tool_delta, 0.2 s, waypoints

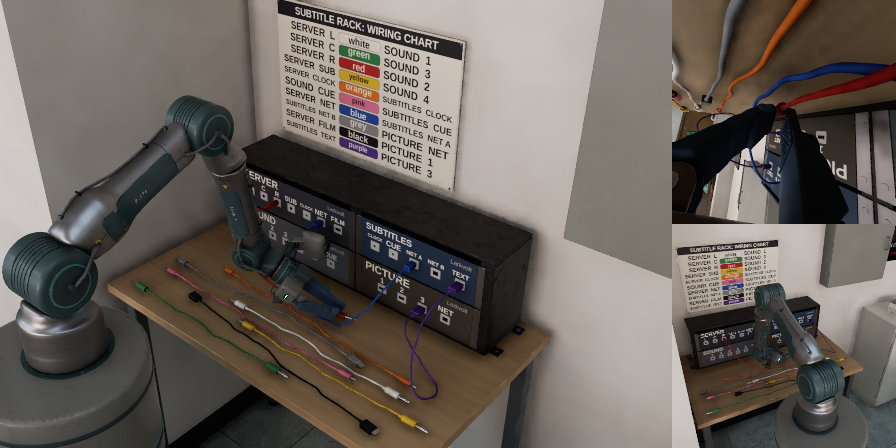R -1 1130 1473, 82 54 -19, 32 -16 93, 12. Base. Camera 1170, 0 52 85, 100 1 0

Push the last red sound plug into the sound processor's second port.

R491471437476504484496 B500499500
